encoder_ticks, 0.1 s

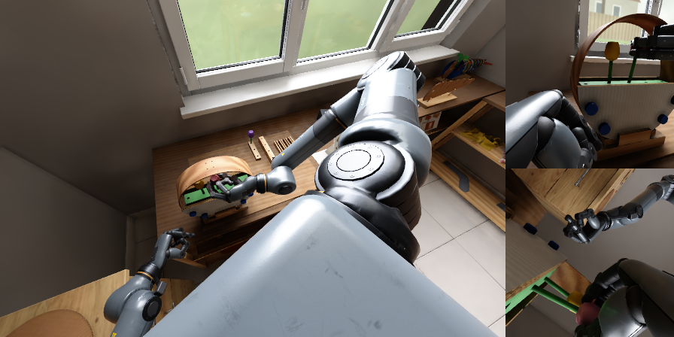R joints 54 87 -112 121 -115 -51 83, 400 -142 250, 96 29 -3, -29 96 -2, 27, tips 16 26 123, 25 68 125, 6 71 124, -13 42 57. L joints -16 46 -43 125 47 -16 18, 351 29 116, -7 -71 -70, -91 33 -25, 0, tips 24 -44 81, 24 -47 124, 6 -44 75, -13 -40 67. Torso joints 737. Base. Head -41 55. Camera 104 -47 740, 43 -37 -82, -65 -76 0
2668,3039,777,3420,735,1469,2994,27,16,26,123,25,68,125,6,71,124,-13,42,57,1868,2571,1560,3465,2585,1868,2252,0,24,-44,81,24,-47,124,6,-44,75,-13,-40,67,737,0,0,2048,1583,2679

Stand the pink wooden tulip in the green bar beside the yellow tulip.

2676,3041,777,3417,735,1475,3026,12,17,33,122,25,62,124,6,67,124,-13,42,56,1868,2571,1560,3465,2585,1867,2252,0,24,-44,80,23,-46,124,6,-43,76,-13,-40,67,737,0,0,2048,1585,2679
